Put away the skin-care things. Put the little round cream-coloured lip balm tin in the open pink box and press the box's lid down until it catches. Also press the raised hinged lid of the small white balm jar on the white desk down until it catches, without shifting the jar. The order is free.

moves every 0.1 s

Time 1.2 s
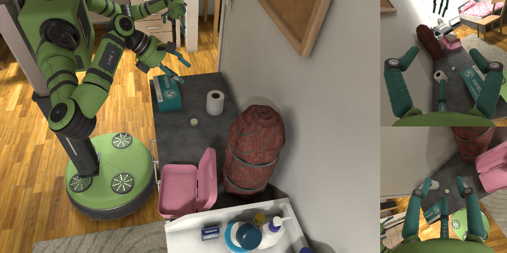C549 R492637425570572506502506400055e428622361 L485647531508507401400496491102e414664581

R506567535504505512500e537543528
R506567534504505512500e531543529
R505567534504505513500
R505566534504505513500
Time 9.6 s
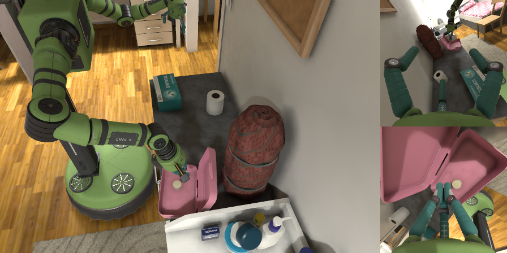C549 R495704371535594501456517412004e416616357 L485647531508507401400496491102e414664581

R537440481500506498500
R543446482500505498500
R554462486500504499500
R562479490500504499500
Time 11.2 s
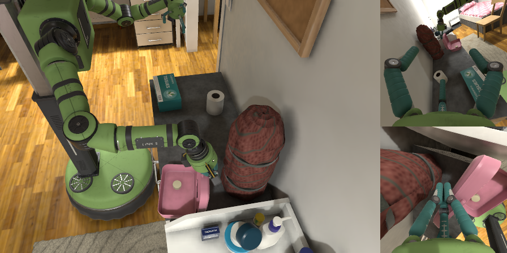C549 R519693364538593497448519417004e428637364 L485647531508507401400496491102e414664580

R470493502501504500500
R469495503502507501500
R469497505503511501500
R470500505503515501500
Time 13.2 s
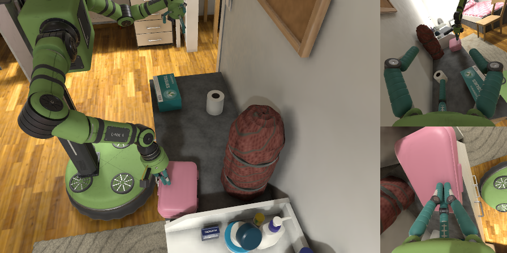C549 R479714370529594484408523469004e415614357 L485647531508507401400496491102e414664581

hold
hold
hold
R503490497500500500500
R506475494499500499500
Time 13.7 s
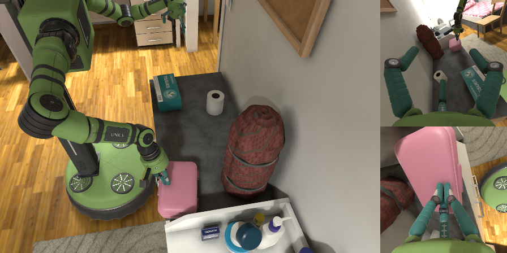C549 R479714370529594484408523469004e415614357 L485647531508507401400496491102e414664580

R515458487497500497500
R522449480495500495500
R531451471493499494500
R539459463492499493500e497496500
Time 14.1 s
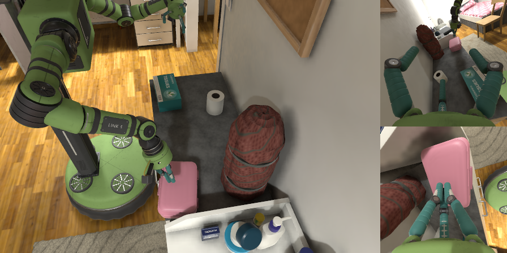C549 R484701366532593481409525468004e414604357 L485647531508507401400496491102e414664581

R545466458491499492500e501509499
R548469455491500492500
R548469455491500492500
R548469455490500492500
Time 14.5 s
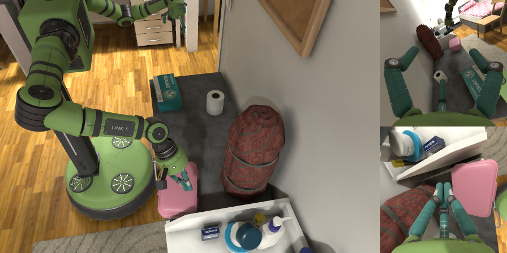C549 R501688350541587472412530464004e415609357 L485647530508507401400496491102e414664581

R548469455490499491500
R548470454490499491500
R548472453490499491500
R548475453489500491500
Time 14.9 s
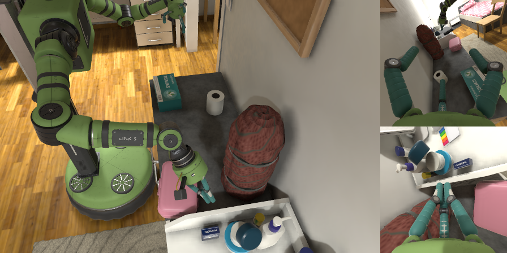C549 R517678336550579464415535460004e419624358 L485647531508507401400496491102e414664581

R549483453488500490500
R549490455488500489500
R545497460488499490500
R539502466489499491500
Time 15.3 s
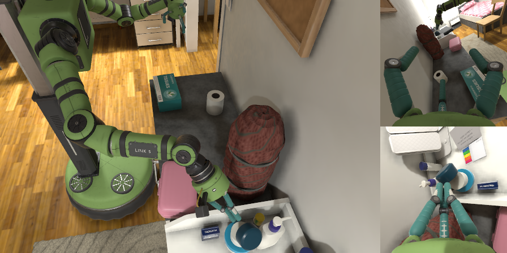C549 R532673321558568455420539455004e432637366 L485647531508507401400496491102e414664581

R529503475491500493500
R521502483493500495500
R513501490495500496500
R508500494
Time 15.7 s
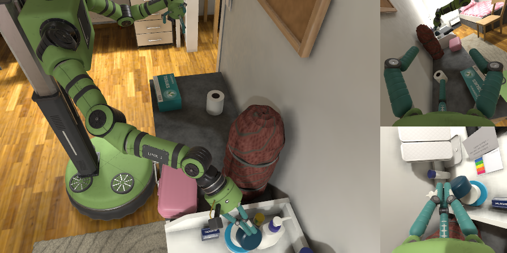C549 R540674314562561451422540452004e443638374 L485647531508507401400496491102e414664581

R504500496
hold
R501500499499500500500
hold
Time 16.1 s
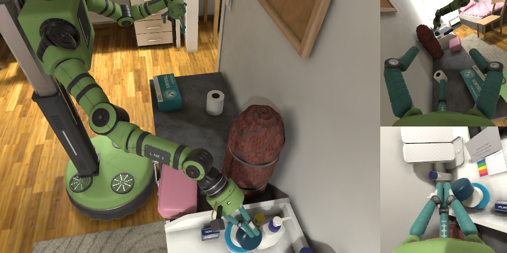C549 R542675313563559450423541451004e444637375 L485647531508507401400496491102e414664581

R500500500
hold
R500504500
R499510500
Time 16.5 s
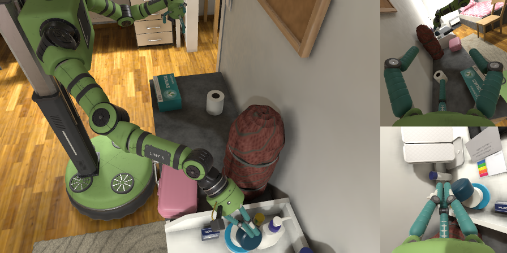C549 R542675313563559450423540451004e444638375 L485647531508507401400496491102e414664581

R498515503
R497515507502500502500
R496513511503500503500
R494510513504500505500
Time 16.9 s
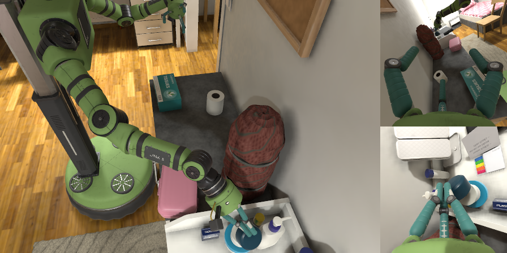C549 R541679315562560450422540451004e443639375 L485647531508507401400496491102e414664581

R493512515504500506500
R494510515504500506500
R494512514504500505500
R495512513
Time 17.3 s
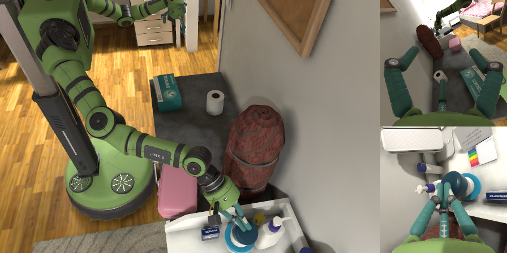C549 R538683320558567453420537453004e441641374 L485647531508507401400496491102e414664581

R495513512502500502500
R496513511
R497512508
R498510505
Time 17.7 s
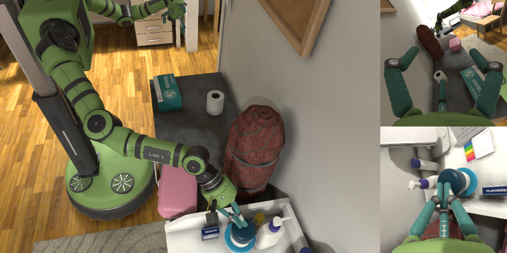C549 R537687323557568454419536454004e439643373 L485647531508507401400496491102e414664581

R499507502
hold
hold
hold
R500491501
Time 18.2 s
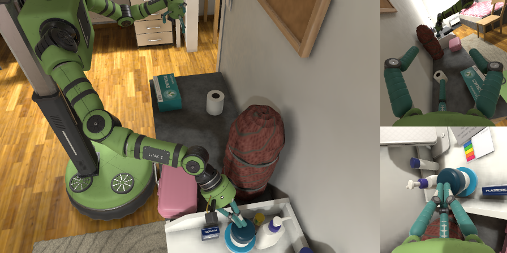C549 R537687323557568454419537454002e438643373 L485647531508507401400496491102e414664581

R497478503501500502500
R487464510503500503500
R474459520505500506540
R462463529507500508540
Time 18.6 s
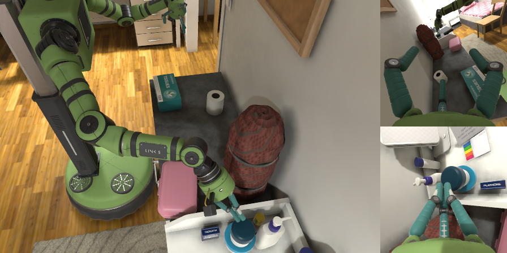C549 R534679326555570455418536455009e434639368 L485647531508507401400496491102e414664581

R457470533508500509540
R459478532507500509540
R464484529507499509540
R471489523505499507540
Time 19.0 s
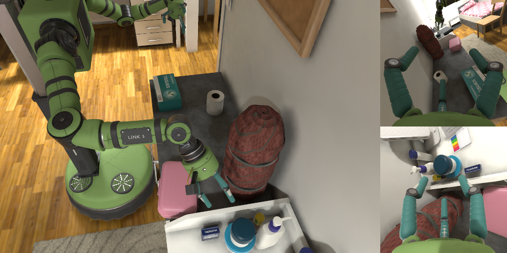C549 R520670336548578461415531457080e423629360 L485647531508507401400496492102e414664581

R478492517505500505522
R486495510503500504500
R493498505
R498500502
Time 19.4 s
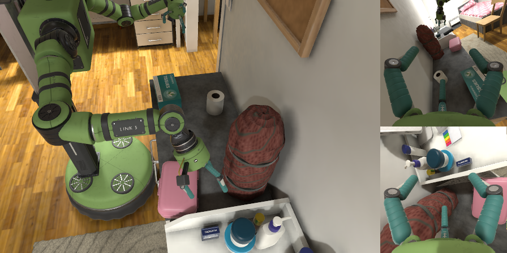C549 R515668340545582464414529458102e419622358 L485647531508507401400496491102e414664581

hold
hold
hold
hold
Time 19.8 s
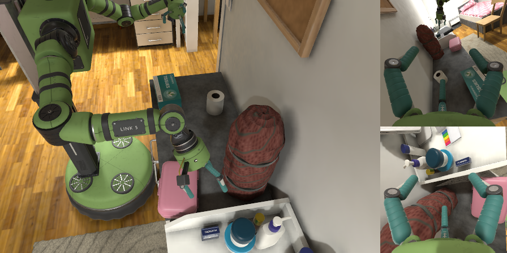C549 R515668340544582464414528458102e419622358 L485647531508507401400496491102e414664581

hold
hold
hold
hold
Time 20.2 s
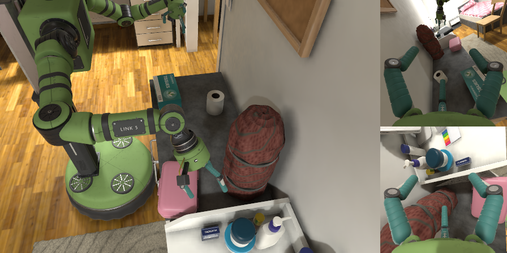C549 R515668340544582464414528458102e419622358 L485647531508507401400496491102e414664581

hold
hold
hold
hold
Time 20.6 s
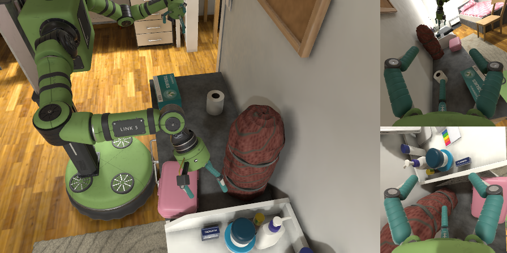C549 R515668340544582464414528458102e419622358 L485647531508507401400496491102e414664581

done
